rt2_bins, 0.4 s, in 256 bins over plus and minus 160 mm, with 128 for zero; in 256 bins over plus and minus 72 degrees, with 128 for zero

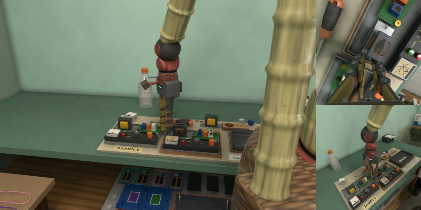R 582 176 938, 0 0 -100, -99 -16 0, 13. Base. Camera -277 392 1375, 91 -19 -37, -21 -98 -1

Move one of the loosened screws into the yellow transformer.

0 128 127 117 128 128 128 230 128 128 128
